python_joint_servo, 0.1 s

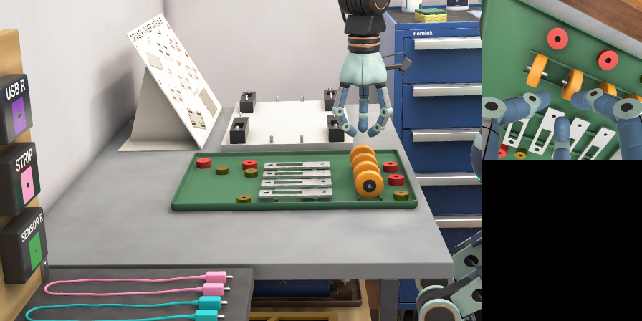R joints -50 18 110 -13 46 -31, 278 343 858, 1 -1 -100, 0 100 -1, 26, tips 0 -22 145, 17 10 144, -18 10 144. Torso joints 159. Base. Camera 208 1843 1238, 19 -94 -28, -98 -19 -4
arm.servo_j([-0.877, 0.312, 1.917, -0.230, 0.795, -0.543])
arm.gripper.move(0.026)
arm.move_thumb(0.000, -0.022, 0.145)
arm.move_index(0.017, 0.010, 0.144)
arm.move_middle(-0.018, 0.010, 0.144)
torso.move(0.159)
base.move(0.000, 0.000, 0.000)

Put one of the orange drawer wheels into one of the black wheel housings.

arm.servo_j([-0.900, 0.356, 1.889, -0.219, 0.782, -0.630])
arm.gripper.move(0.035)
arm.move_thumb(0.000, -0.026, 0.147)
arm.move_index(0.022, 0.013, 0.147)
arm.move_middle(-0.022, 0.013, 0.147)
